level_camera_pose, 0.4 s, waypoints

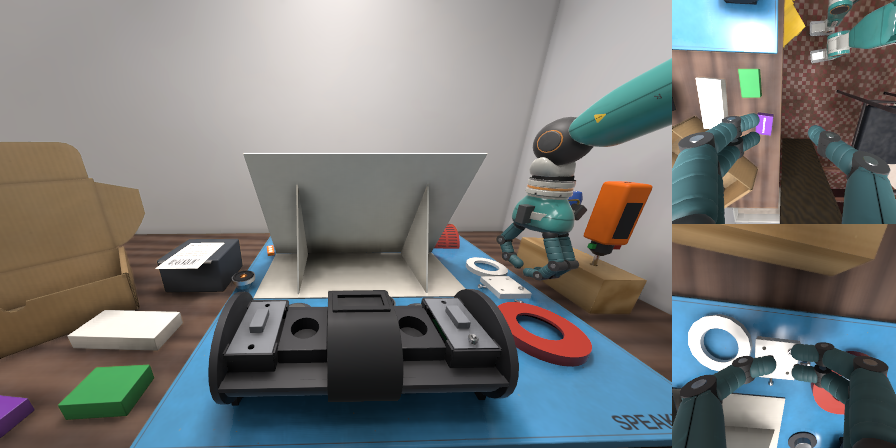R 361 228 386, 0 100 -1, 20 -1 -98, 14, tips 0 -16 129, 12 15 131, -12 15 131. L -297 100 112, 0 100 0, 1 0 -100, 53, tips 0 36 146, 12 -35 146, -12 -34 147. Base. Head -9 19. Camera 1085, 0 32 95, 100 0 0
R590557346500600499520499402014t500500500i500500500m500500500 L426525278500600500501500400053t500500500i500500500m500500500 B500500500 E500500

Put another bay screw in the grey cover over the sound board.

R589558346499600499458498409014m500500499 Li500501500
